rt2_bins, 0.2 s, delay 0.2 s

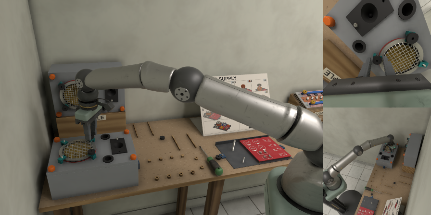R 774 -61 156, 5 -1 -100, -4 100 -2, 30. Base. Camera 295 597 670, 26 -85 -45, -95 -31 4

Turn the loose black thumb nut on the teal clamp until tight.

0 128 128 128 124 129 210 185 128 128 128
